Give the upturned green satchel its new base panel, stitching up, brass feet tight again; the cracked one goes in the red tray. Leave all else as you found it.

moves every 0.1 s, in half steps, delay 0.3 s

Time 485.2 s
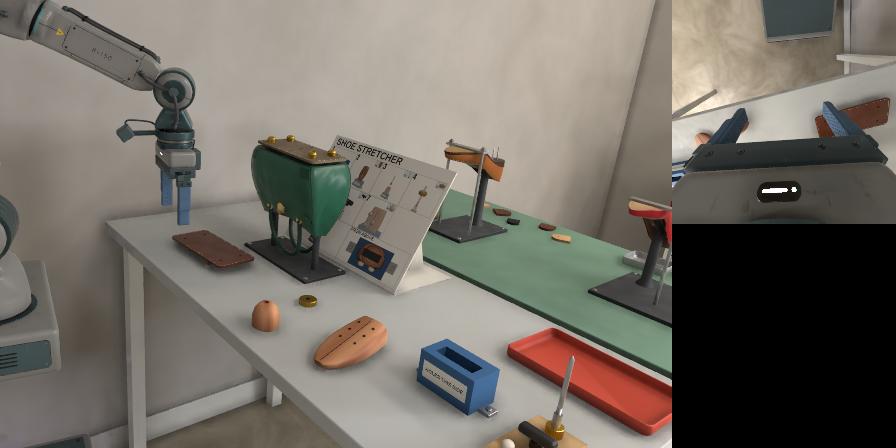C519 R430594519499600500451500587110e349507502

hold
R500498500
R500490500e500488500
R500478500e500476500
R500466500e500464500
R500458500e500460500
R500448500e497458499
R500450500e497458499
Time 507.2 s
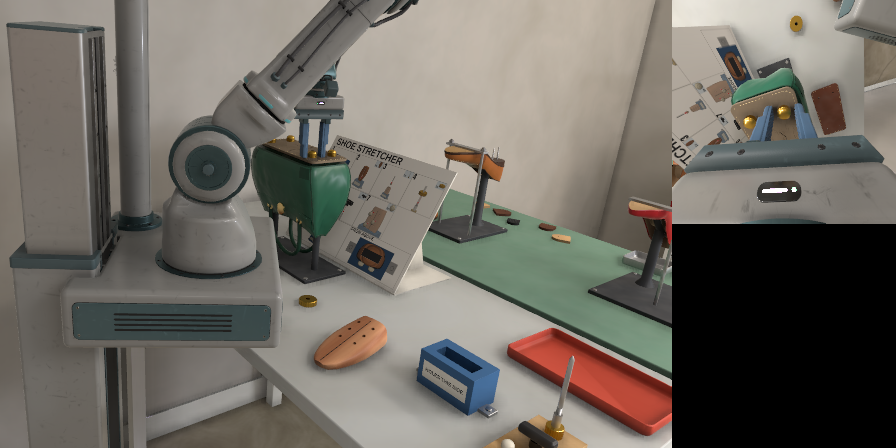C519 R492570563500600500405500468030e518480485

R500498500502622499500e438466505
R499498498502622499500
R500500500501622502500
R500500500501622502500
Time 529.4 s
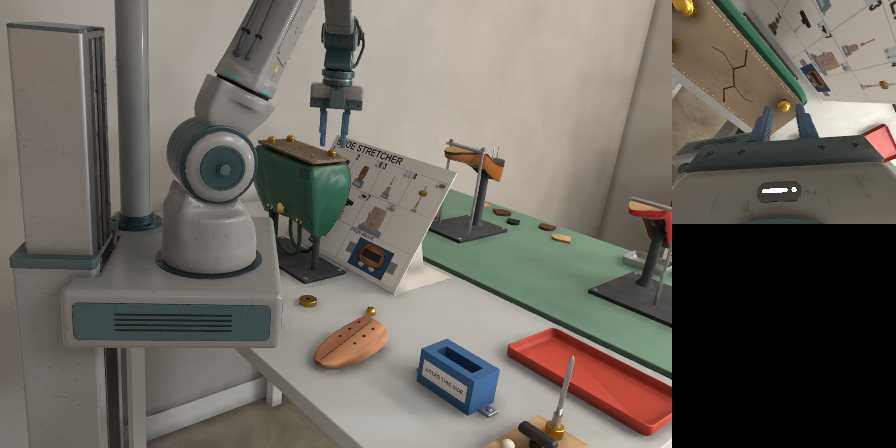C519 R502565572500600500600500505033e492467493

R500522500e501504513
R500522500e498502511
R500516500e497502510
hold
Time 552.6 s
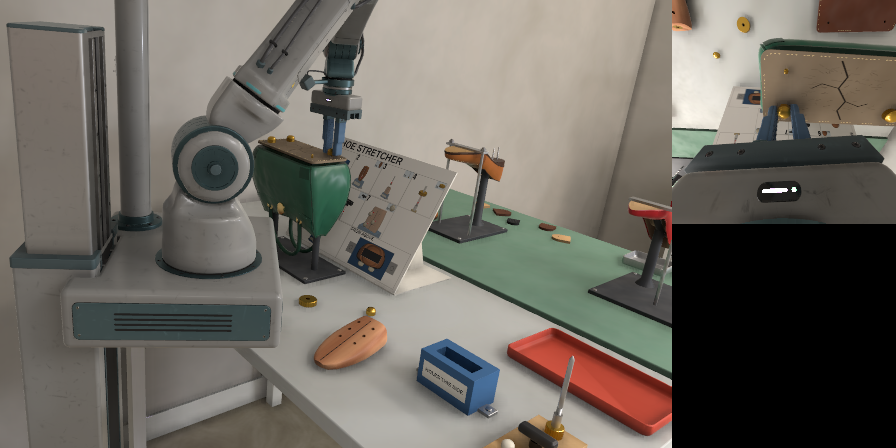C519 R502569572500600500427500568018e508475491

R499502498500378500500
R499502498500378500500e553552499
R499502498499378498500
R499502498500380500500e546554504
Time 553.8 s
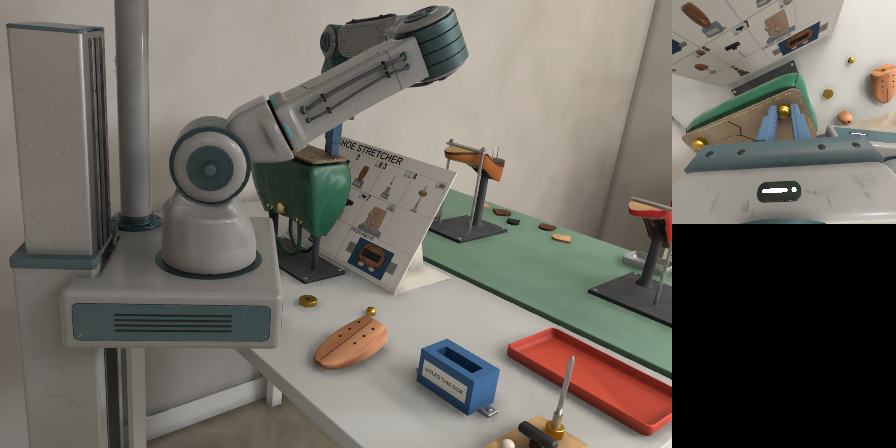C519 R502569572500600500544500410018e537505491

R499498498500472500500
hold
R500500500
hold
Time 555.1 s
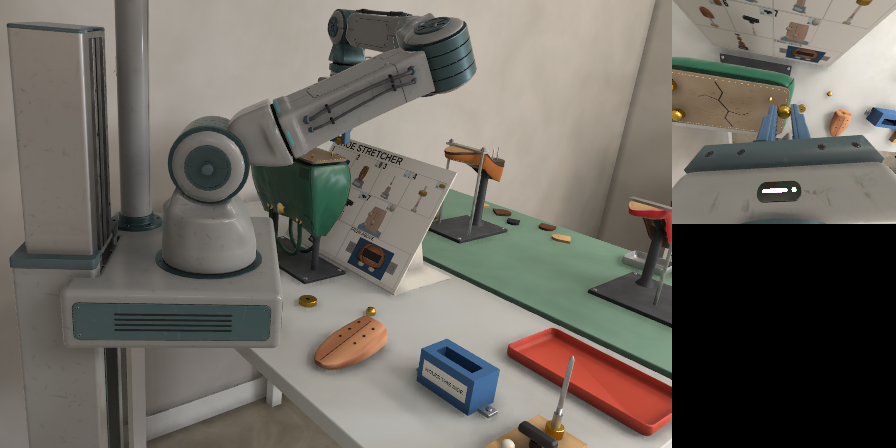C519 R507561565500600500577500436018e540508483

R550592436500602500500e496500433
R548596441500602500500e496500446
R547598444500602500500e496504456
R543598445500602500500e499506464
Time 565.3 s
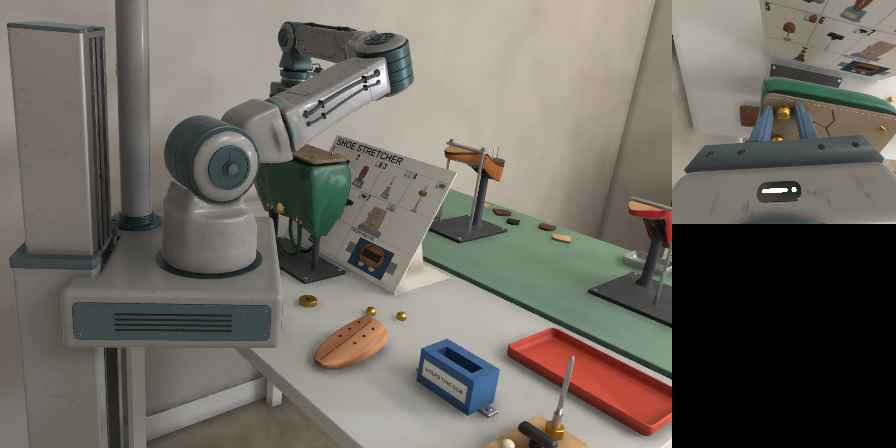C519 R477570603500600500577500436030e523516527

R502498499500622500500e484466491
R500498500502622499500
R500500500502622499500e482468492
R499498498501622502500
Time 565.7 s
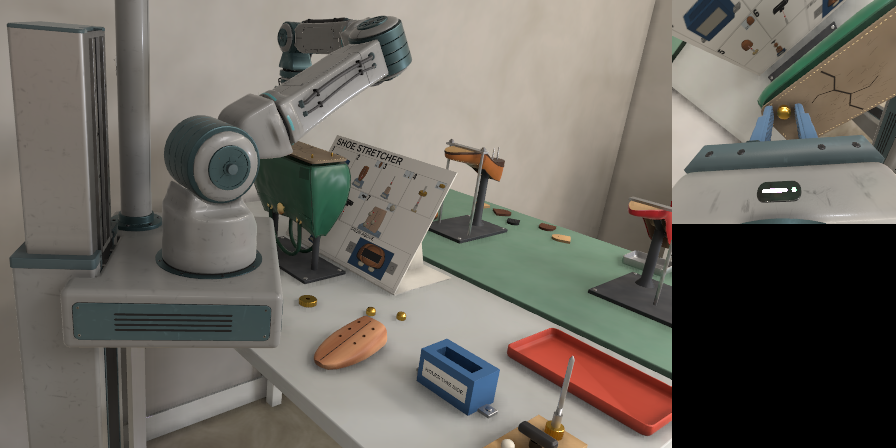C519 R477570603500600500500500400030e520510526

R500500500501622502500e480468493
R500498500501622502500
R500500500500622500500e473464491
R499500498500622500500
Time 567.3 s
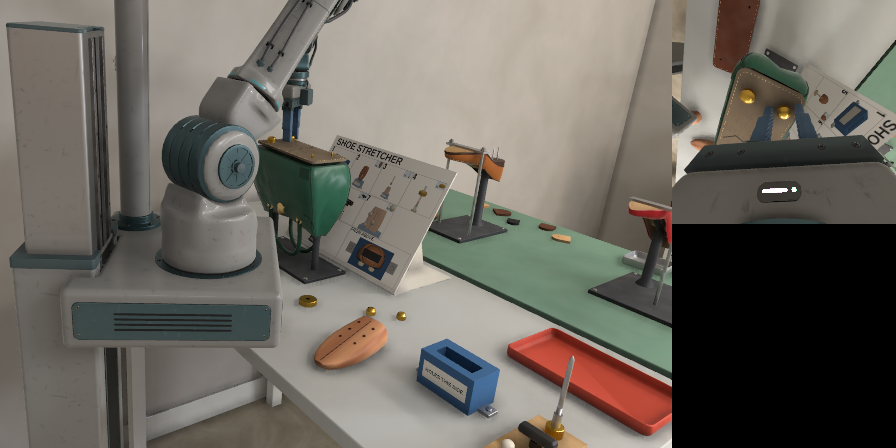C519 R476570603500600500543500590030e495483521

R500500500500528500500
hold
hold
R500500500499448498469
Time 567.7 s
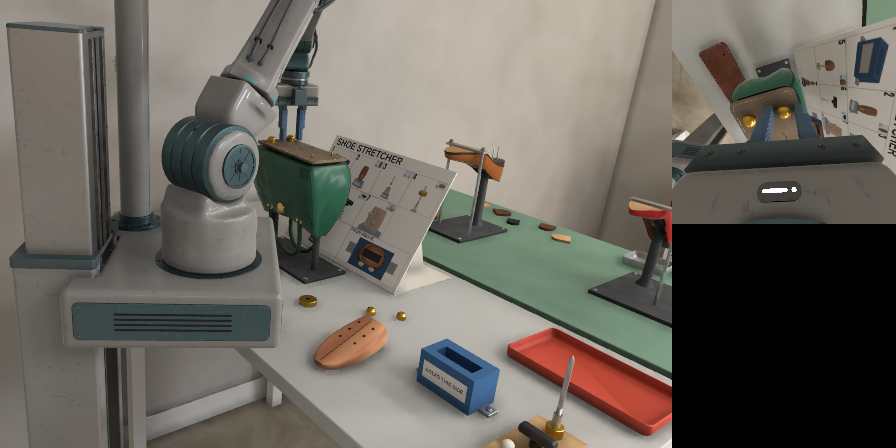C519 R477570603500600500589500545030e489480521

R500500500499400498500e530514499
R502500499500380500500
R502500499500378500500
R502500499499376498500e541524501
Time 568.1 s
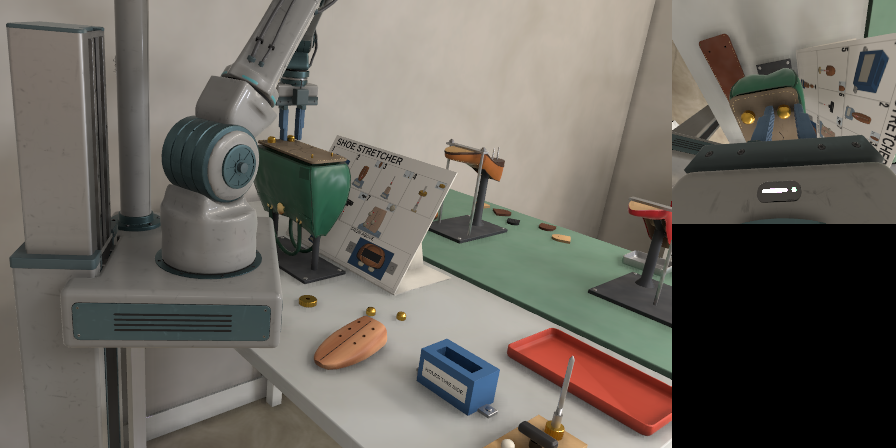C519 R476570603500600500576500565019e489480521

R502502499497378499500
R502502499498378501500
R503502501498378501500e538528505
R503502501499378498500
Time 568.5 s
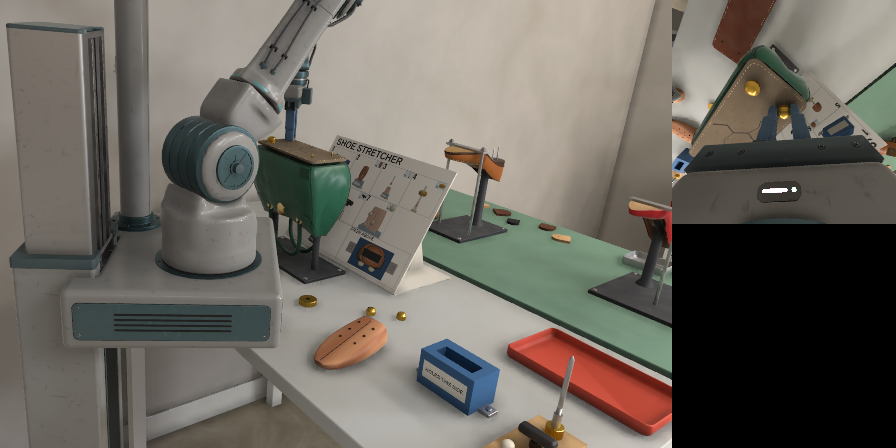C519 R476570603500600500497500600019e497484521

R503502501499378498500e537534507
R501502502499378498500
R501502502497378499500e533538509
R501502502499378498500
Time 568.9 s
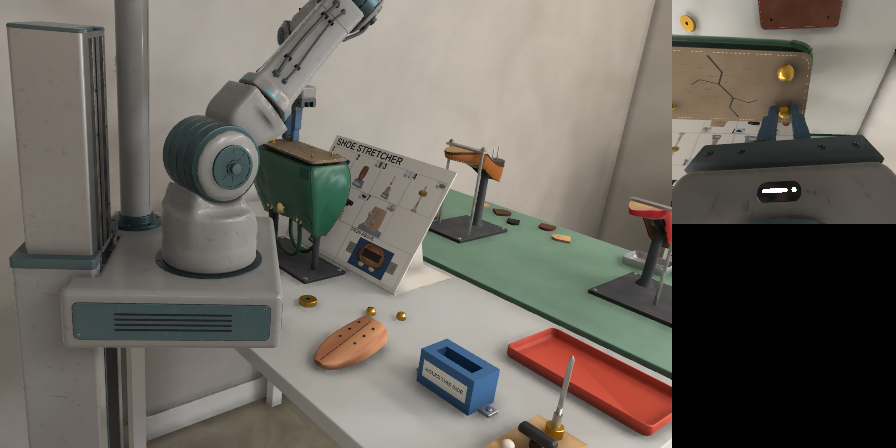C519 R476569603500600500420500560019e505489522

R501502502500378500500e531538508
R501502502500378500500
R501502502499378498500e525540510
R499502503499378498500
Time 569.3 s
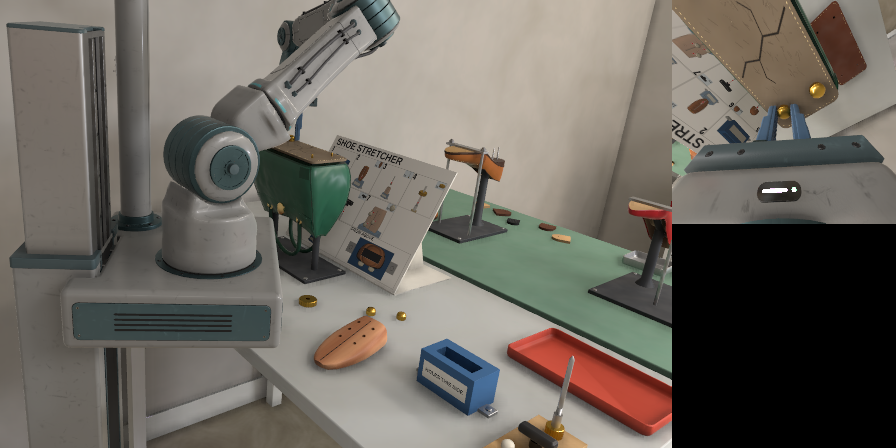C519 R477569603500600500403500476019e512497523

R498502501500376500500e521540511
R498502501498376501500
R498502501498378501500e517538511
R498502501500378500500
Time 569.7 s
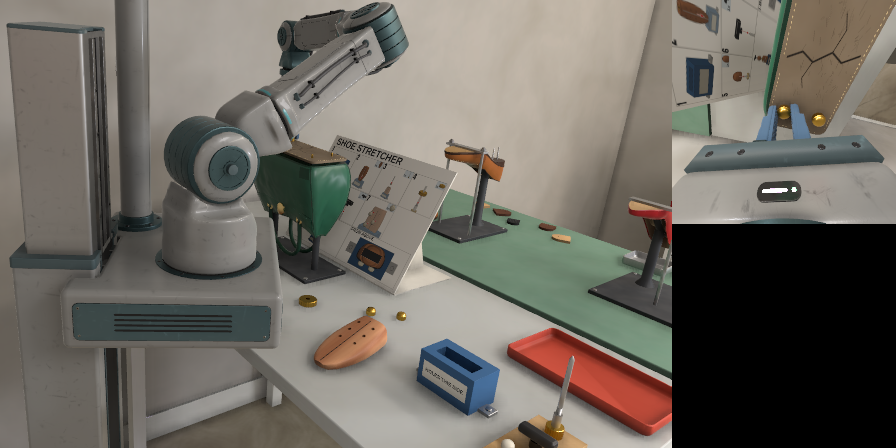C519 R477569603500600500458500409019e517504525

R498502501500378500500e514536510
R498502501499378498500
R498502501499394498514e508532510
R499502498500476500511
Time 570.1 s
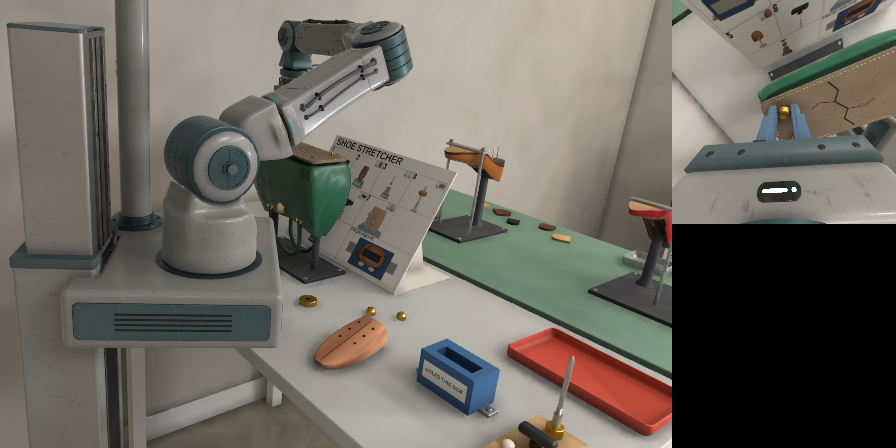C519 R477569603500600500535500406019e521512526

R499502498498566501500
R499500498500612500500e489470494
R498500501502622499500
R500500500501624502500e488468492
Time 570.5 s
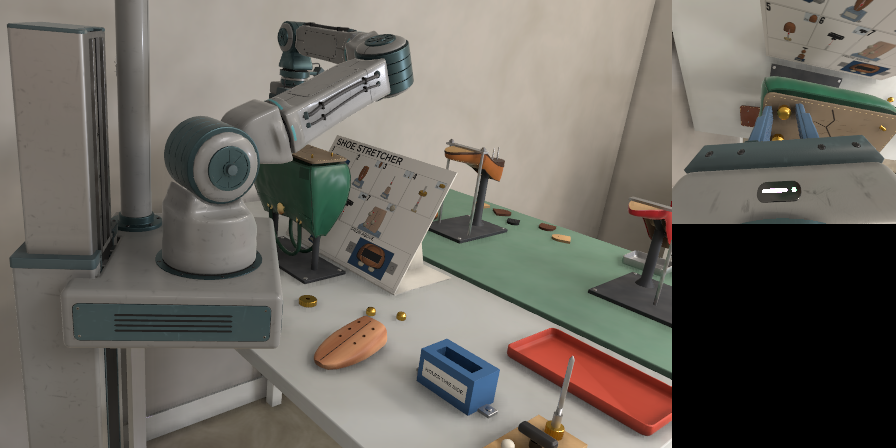C519 R477570603500600500577500437029e523517528

R500498500501624502500
R500500500500622500500e485468493
R500500500500622500500
R500500500500622500500e479466491
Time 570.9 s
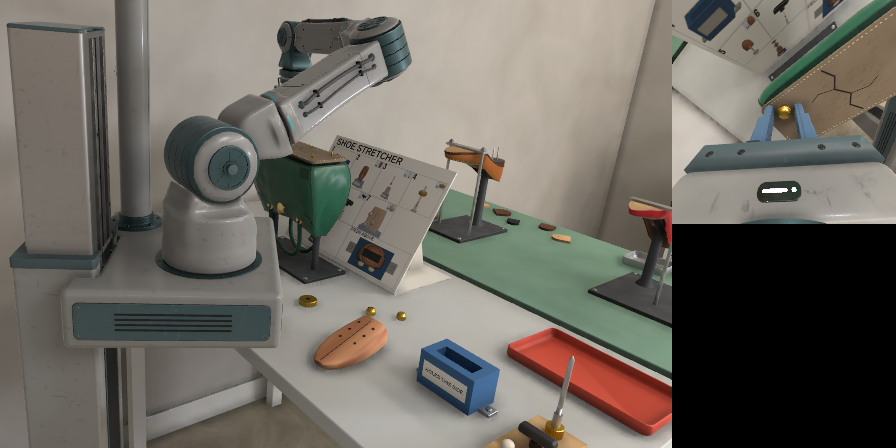C519 R476570603500600500500500400030e520510526

R501498497502622499500
R499498498503622501500e477466491
R500498500501622502500
R500500500501622502500e473468495
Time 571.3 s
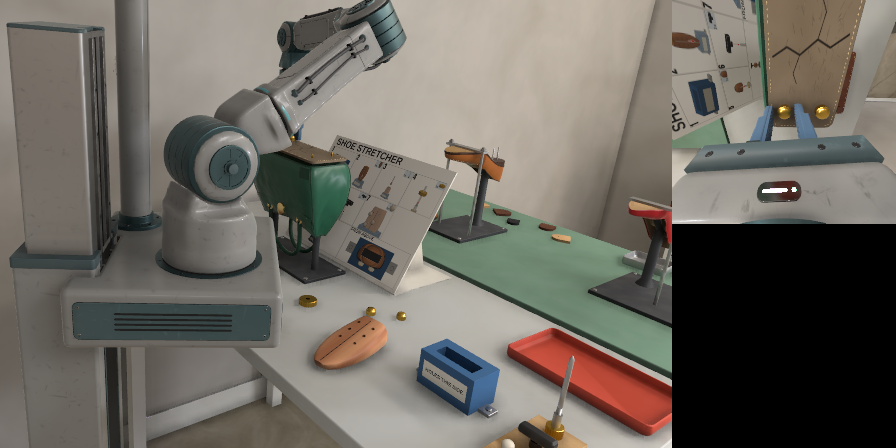C519 R477570603500600500422500438030e516503525

R500498500500622500500
R499498498500622500500e469468492
R500498500503622501500
R502500499503622501500
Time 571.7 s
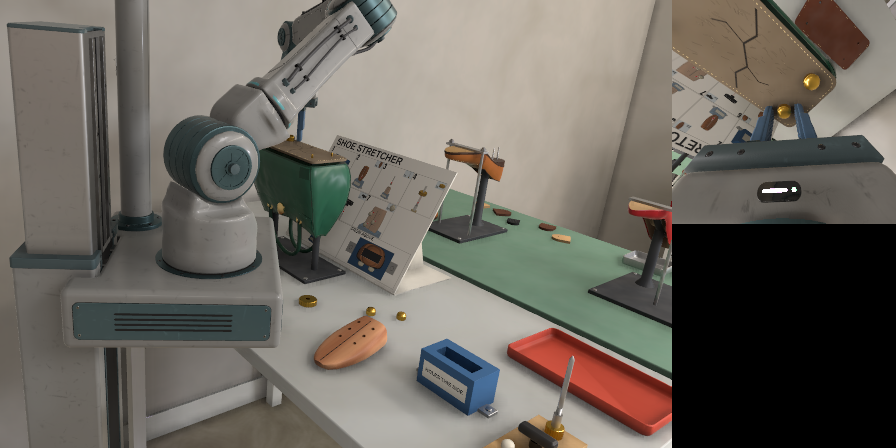C519 R477570603500600500403500522030e510495523

R500498500500622500500e466472496
R499498498500622500500
R500500500501622502500
R500498500503622501500e464478496
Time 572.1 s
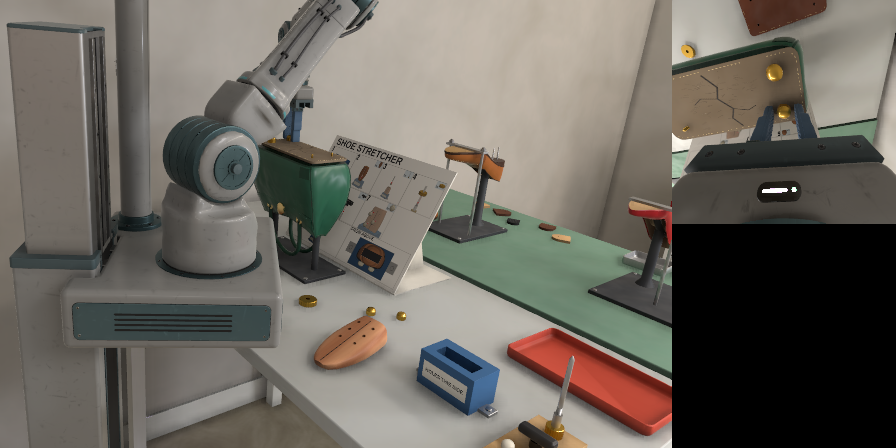C519 R477570603500600500457500590030e503488522

R500498500502622499500
R500500500500622500500
R499500498500614500500
R499498498500572500500
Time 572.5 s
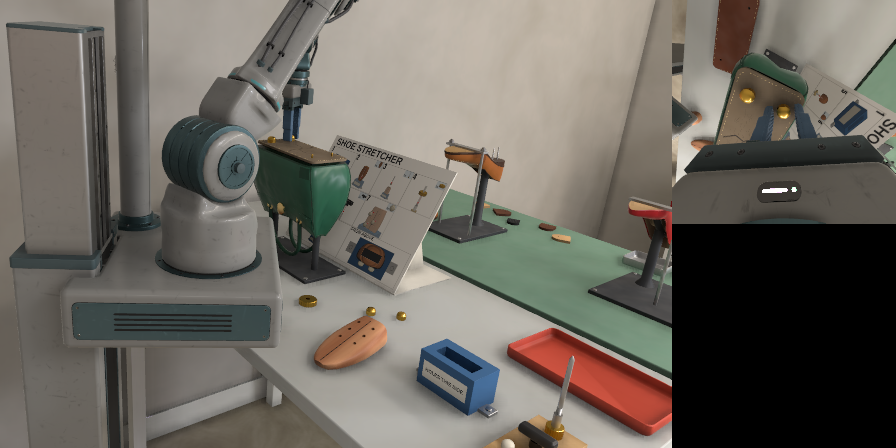C519 R477569603500600500533500594030e495483521

R502498499502526499500
hold
R500500500500500500500
hold
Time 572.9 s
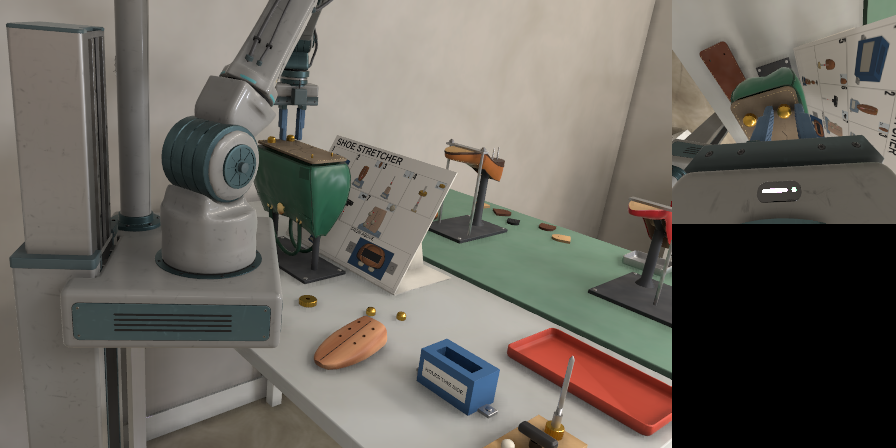C519 R476569603500600500589500545030e488479521

R500500500500490500470
R502500499500450500500
R499500498500406500500
R502500499500382500500e537516501
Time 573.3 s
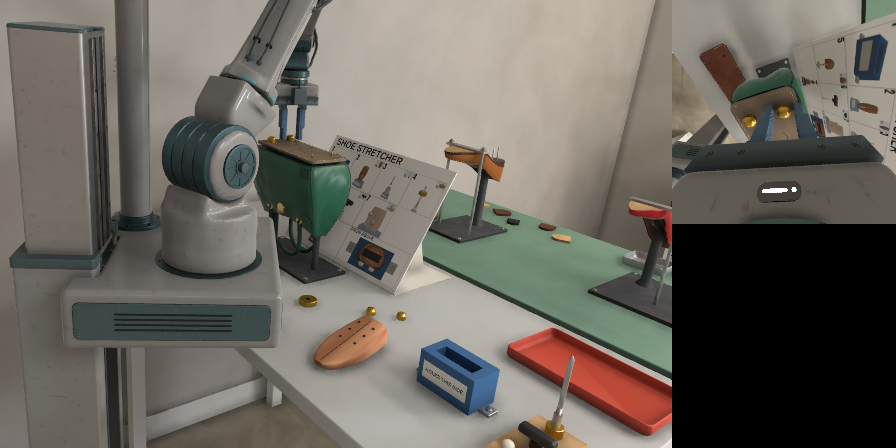C519 R477569603500600500589500545030e488479521

R502500499499378498500
R502502499499378498500e539524502
R502502499497378499500
R502502499498378501500
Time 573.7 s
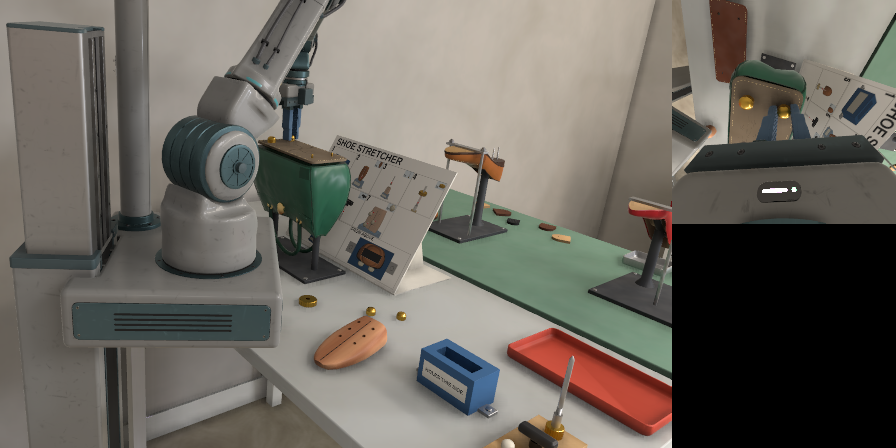C519 R476569603500600500541500591018e492481521

R500502500498378501500e540528504
R501502502499378498500
R501502502499378498500e539534507
R501502502497378499500
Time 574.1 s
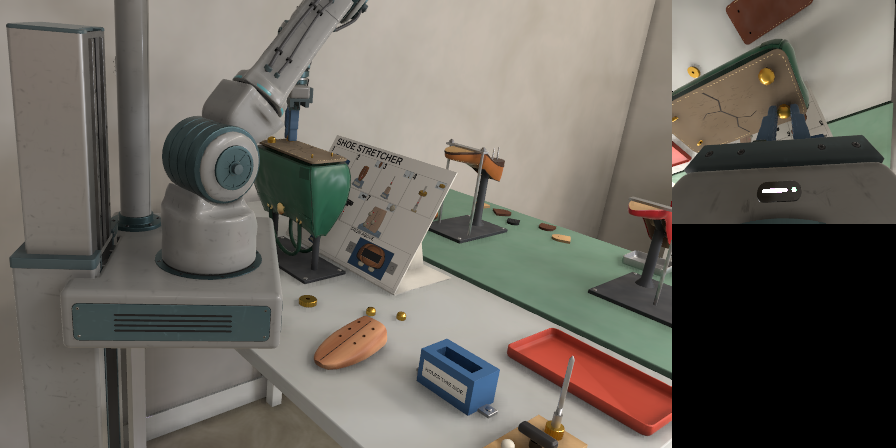C519 R476569603500600500465500594018e500486521

R501502502497378499500
R501502502500378500500e533536507
R501502502500376500500
R501502502500376500500e531540508
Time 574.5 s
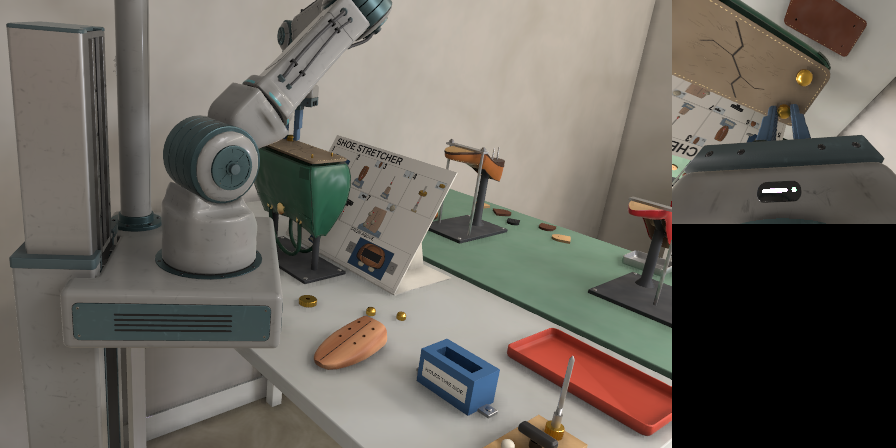C519 R477569603500600500402500520018e508492522

R501502502499378498500
R500502500499378498500e525540510
R500502500500378500500
R500502500500378500500e521538509
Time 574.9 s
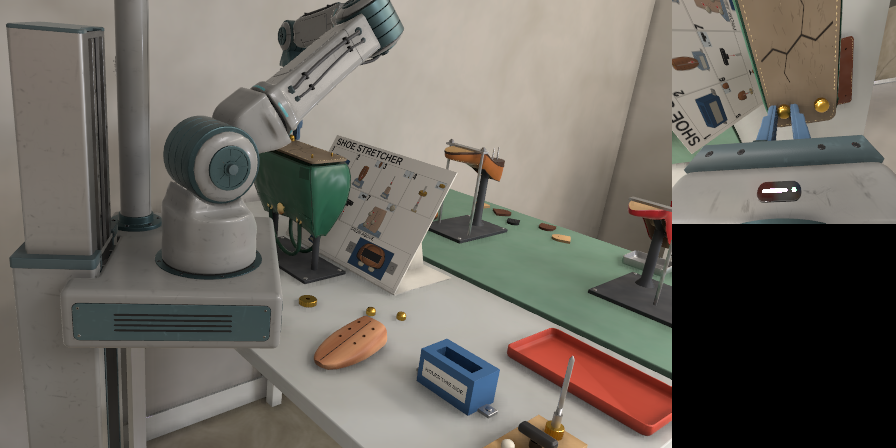C519 R477569603500600500423500436018e514500524

R498502501500378500500
R498502501500378500500e515536511
R498502501500378500500
R500502500500378500500e512534510
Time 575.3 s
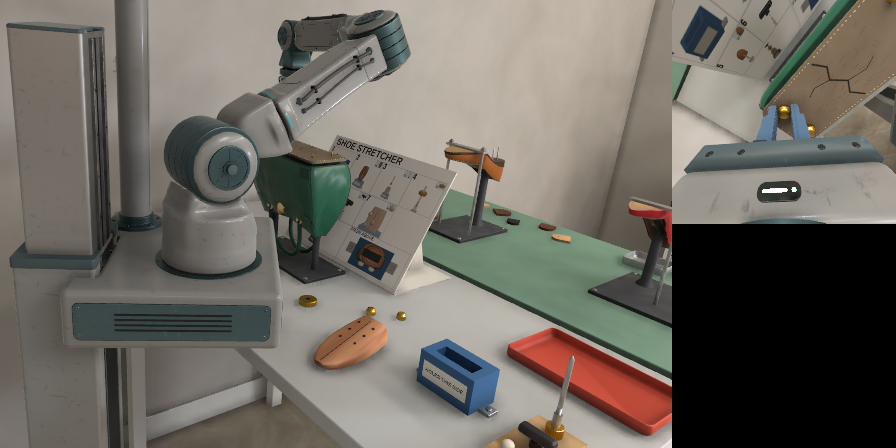C519 R477569603500600500502500400018e519507525

R500502500499394498515
R500502500500476500511e502510506
R500504500500566500500
R499502498500614500500e489474494
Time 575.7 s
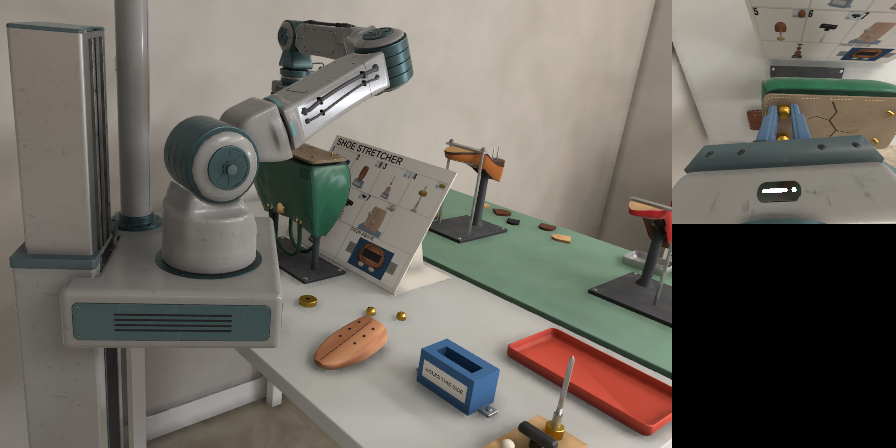C519 R477569603500600500572500431018e522514527

R497498499500622500500
R498498501501622502500e486468492
R500498500501622502500
R499500498500622500500e484466491
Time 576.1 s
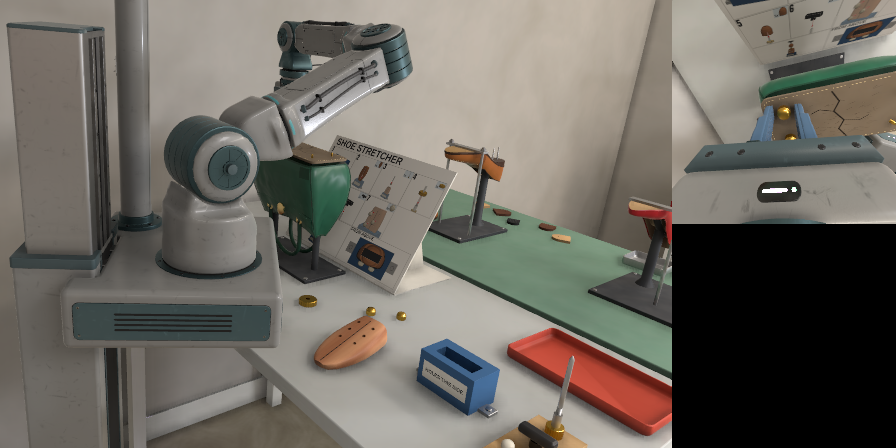C519 R477570603500600500543500410029e521513527

R499500498500622500500
R500500500502622499500e479466491
R502498499502622499500
R502498499501622502500
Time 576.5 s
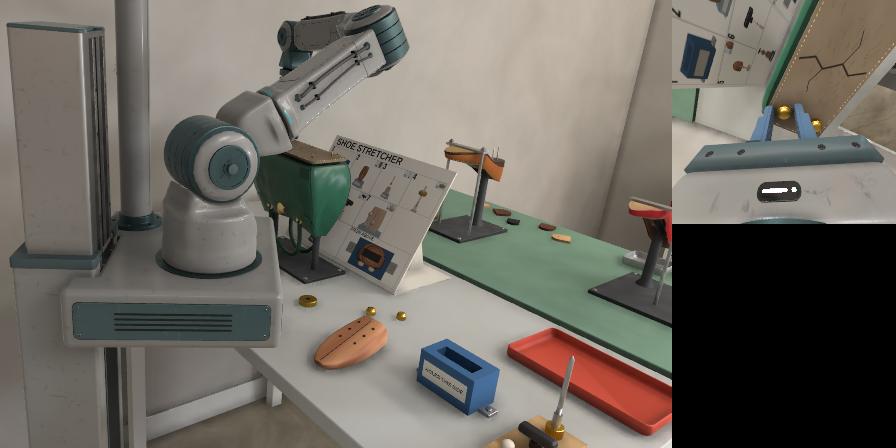C519 R477569603500600500467500406029e518505525

R500498500501622502500e474466493
R500498500501622502500
R500500500500622500500e470468494
R500498500500622500500
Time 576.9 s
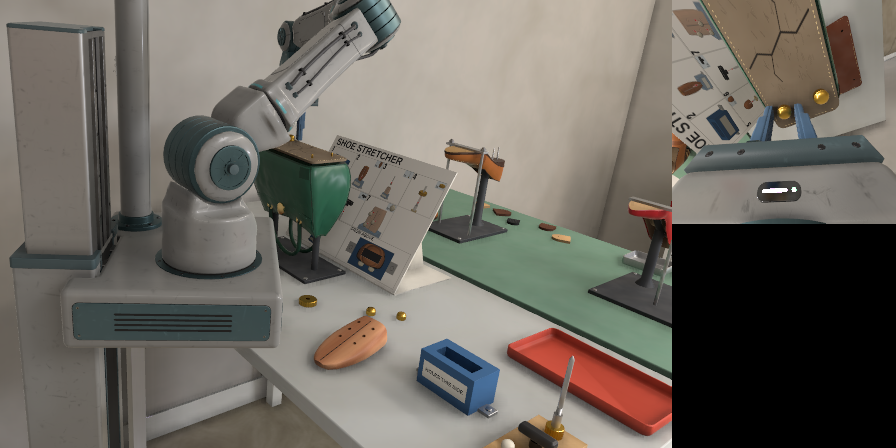C519 R477569603500600500403500478029e512497523

R500498500502622499500e466470494
R500498500502622499500
R499500498501622502500
R500498500503622501500e466474496
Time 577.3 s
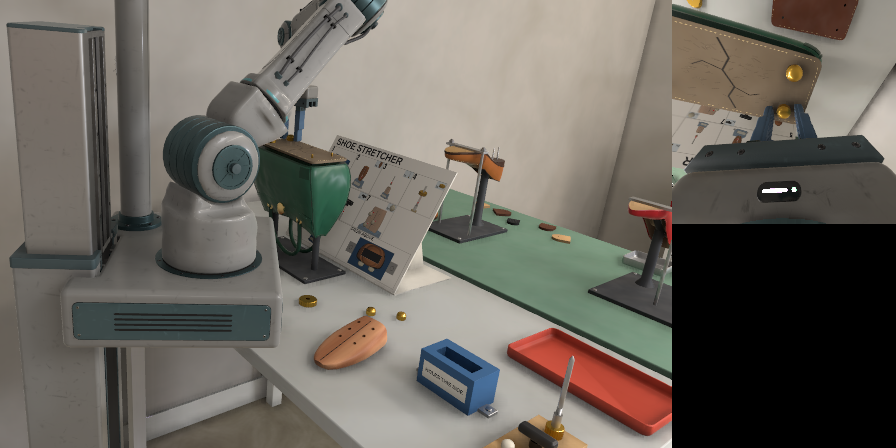C519 R477569603500600500422500562029e506491522

R502498499502622499500
R501500497501622502500
R500500500501622502500e465480498
R500498500500622500500
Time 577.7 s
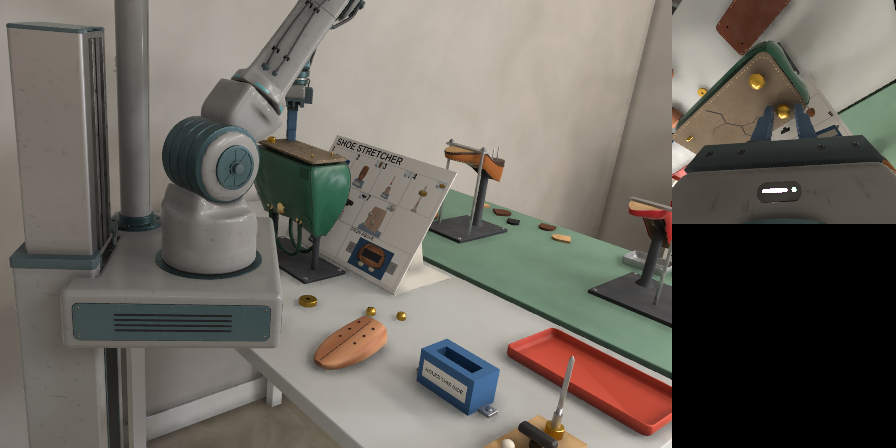C519 R477569603500600500500500600029e498485521

R500498500502614499500
R497498499502572499500
R499500498500528500500
hold
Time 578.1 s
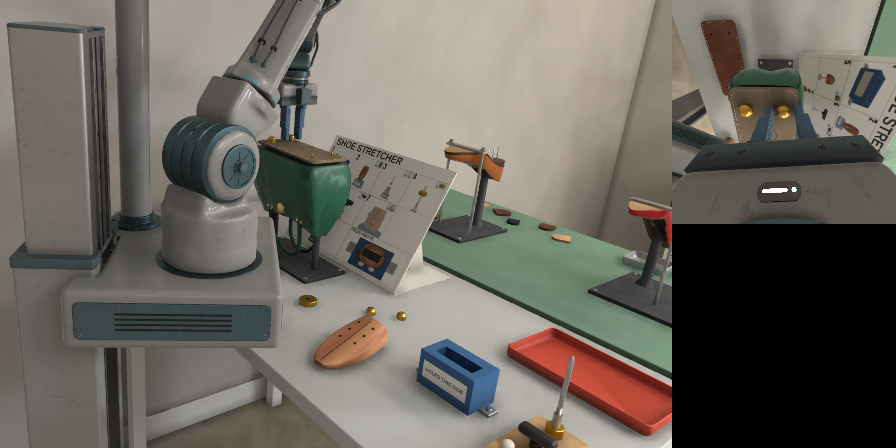C519 R477569603500600500578500563029e490480521

hold
R500500500500448500470e523508498
R500500500500400500500
R502500499500380500500
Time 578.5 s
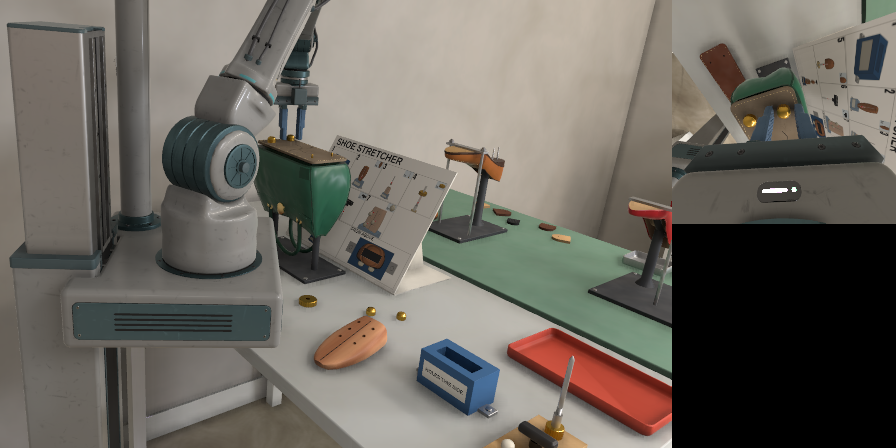C519 R477569603500600500590500544029e487479521

R502500499499378498500e539520500
R502500499499376498500
R502500499500378500500
R502500499500378500500e539526502
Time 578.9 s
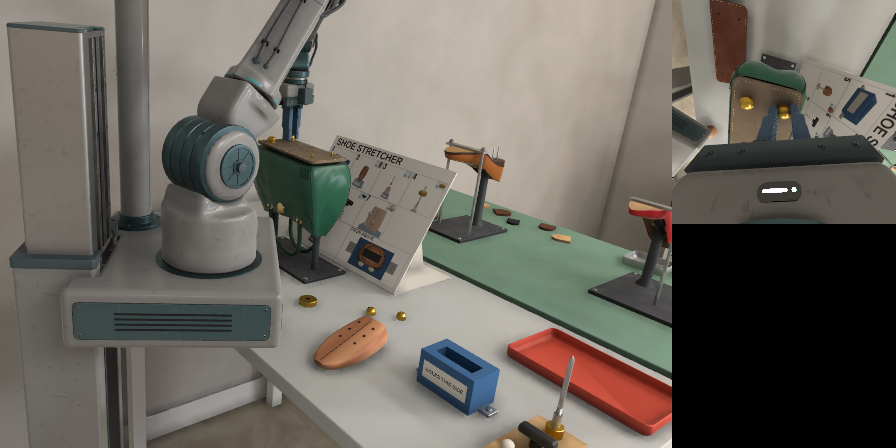C519 R476569603500600500541500591018e492481521

R503500501499378498500
R503500501497378499500e539532507
R501500502497378499500
R501502502499378498500e537536507
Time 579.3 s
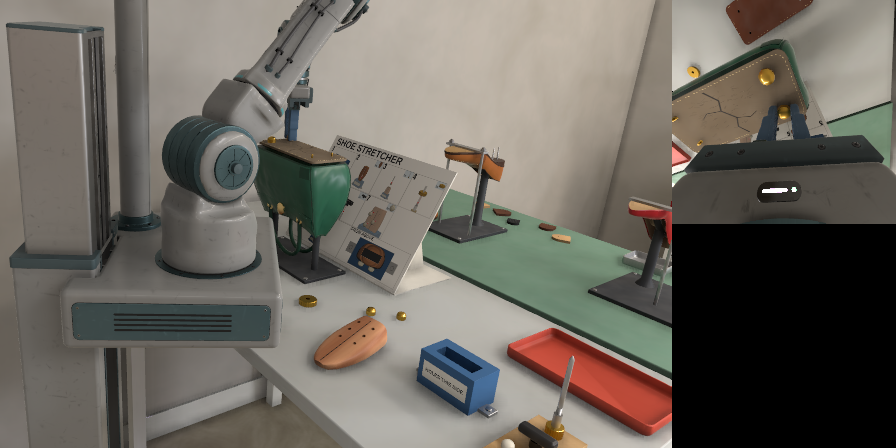C519 R476569603500600500454500589018e500486521

R501502502500378500500
R501502502500378500500
R501502502500378500500e529536508
R501502502500378500500
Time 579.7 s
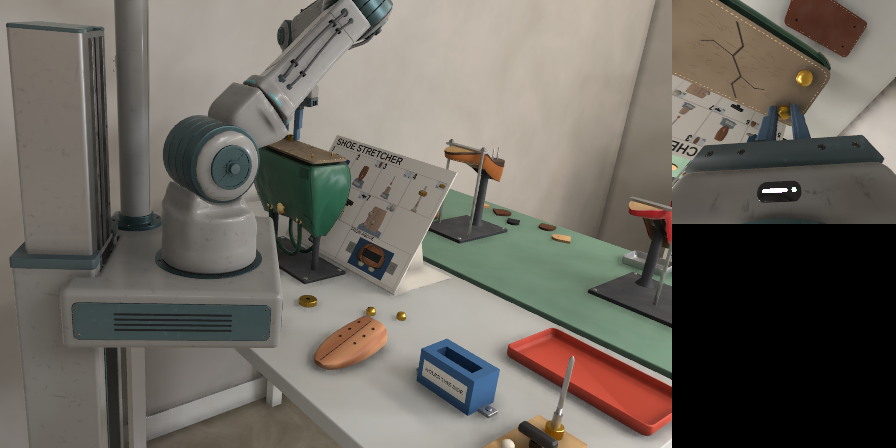C519 R476569603500600500405500531018e508493522

R501502502500378500500e527540509
R499502503499378498500
R499502503499378498500e521540511
R498502501500378500500
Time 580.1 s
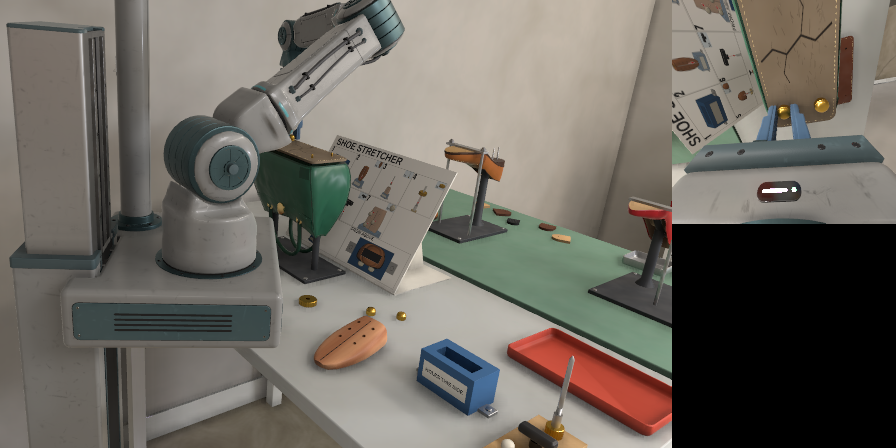C519 R477569603500600500423500436018e514500523

R498502501500376500500e519538510
R498502501500376500500
R498502501498378501500e512536510
R498502501497378499500
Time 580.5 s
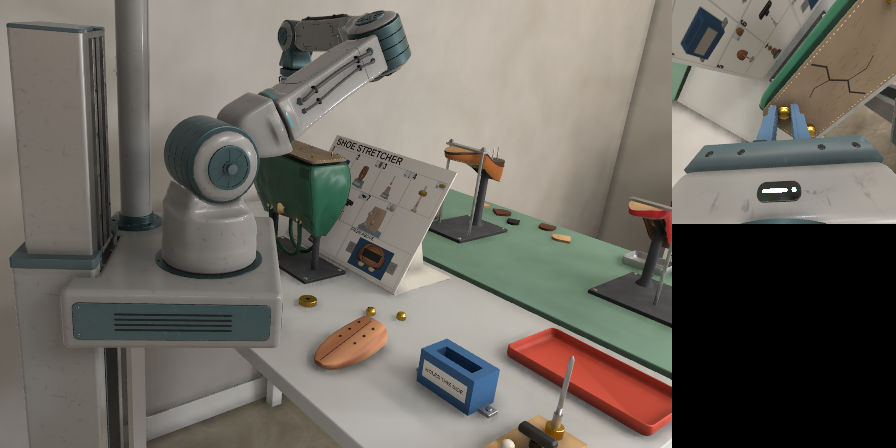C519 R477569603500600500502500400018e519508525

R497502499499394498514e510530509
R499502498500476500512
R500502500500566500500e494486496
R500498500500614500500
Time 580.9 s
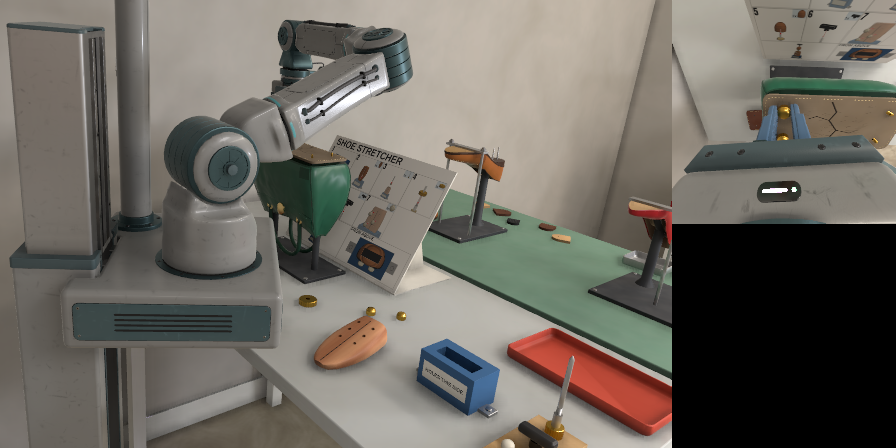C519 R477569603500600500572500431018e522515527

R497498499501622502500e486466492
R499498498501622502500e488468492
R502500499500622500500
R500500500500624500500e482466492
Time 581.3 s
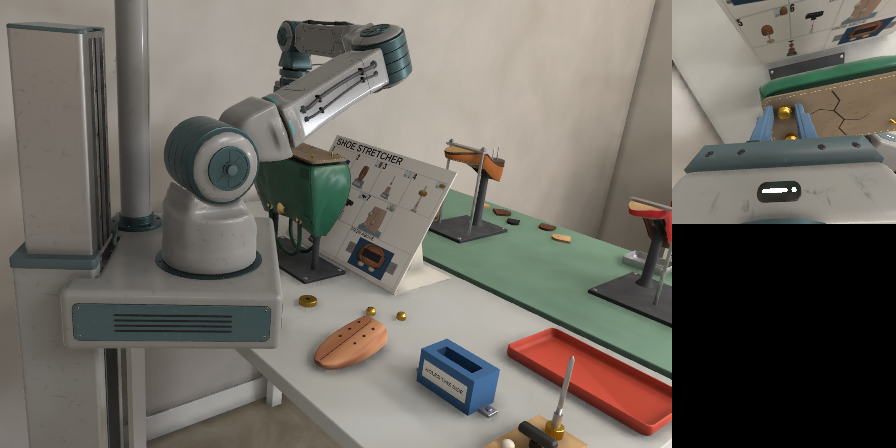C519 R477569603500600500543500410030e521513527

R500500500502624499500
R502500499500622500500e480466493
R500498500501622502500
R500498500501622502500e476466492
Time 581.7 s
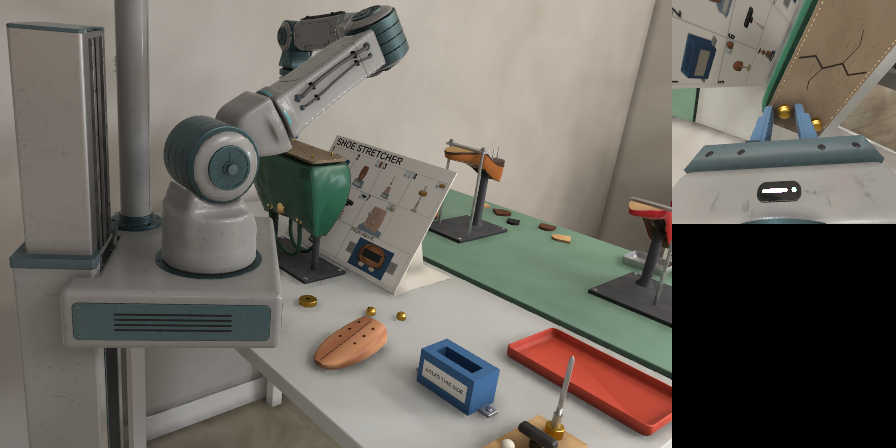C519 R477569603500600500456500410030e518506525

R499498498502622499500
R499498498502622499500e472468494
R500498500500622500500
R502500499501622502500
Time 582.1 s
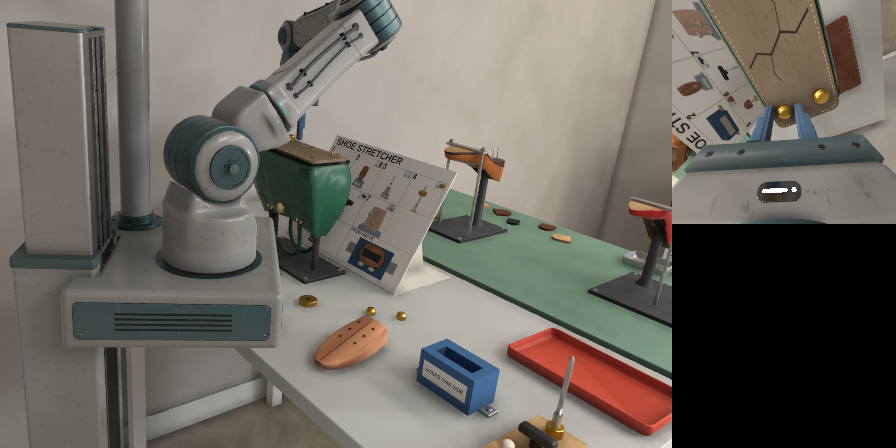C519 R477569603500600500406500467030e513498523

R500500500503622501500e467468493
R499498498501622502500
R500498500501622502500
R500498500500622500500e464474496
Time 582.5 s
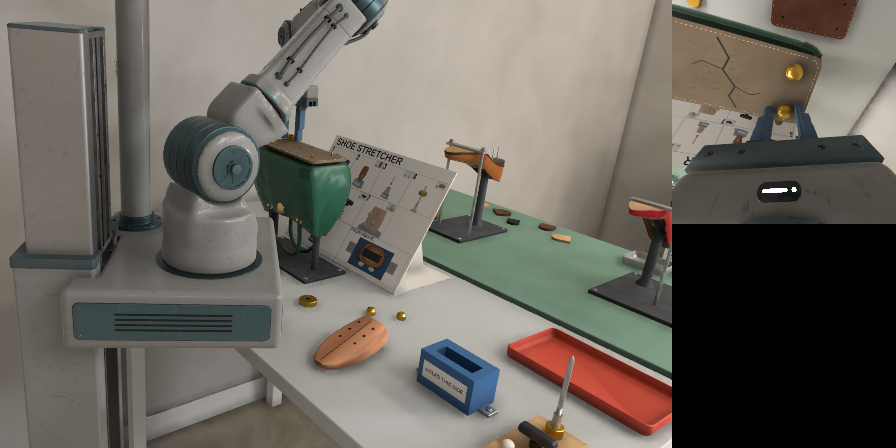C519 R477569603500600500422500563030e506491522

R499500498500622500500
R502500499502622499500
R500498500502622499500e465480498
R497498499501622502500
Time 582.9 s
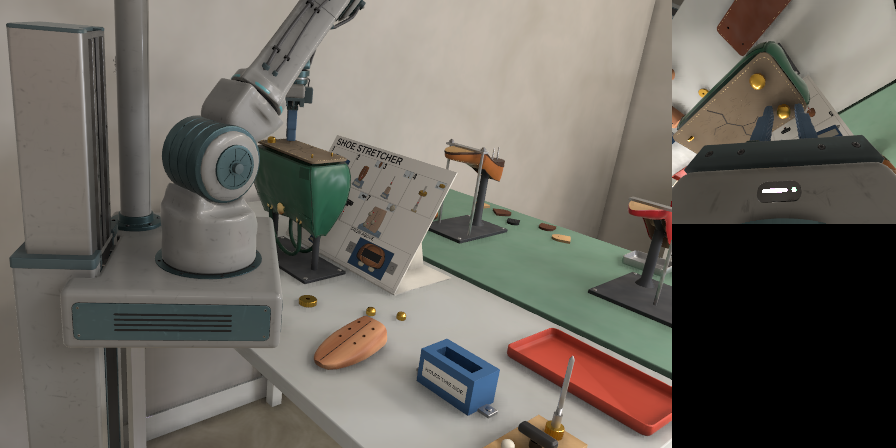C519 R476569603500600500500500600030e498485521

R502500499501614502500
R500498500502572499500
hold
R500500500500504500500
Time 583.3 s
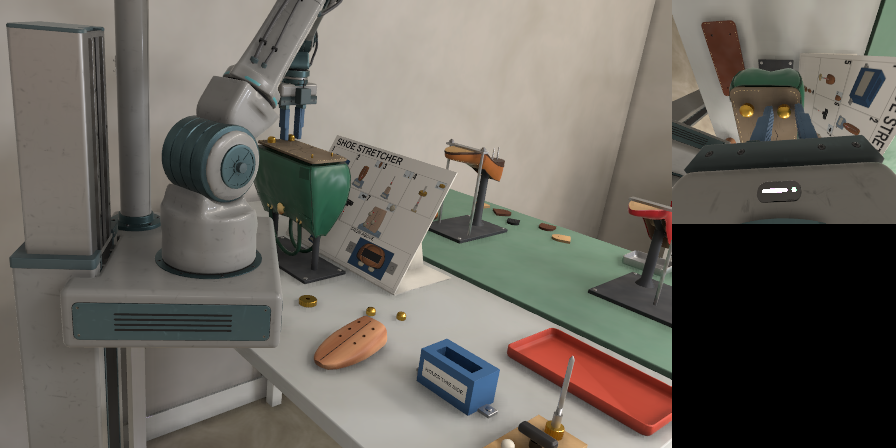C519 R477569603499600500578501563030e491481521

hold
R500500500500490500469
R500500500500450500500
R502500499499406498500e532514500
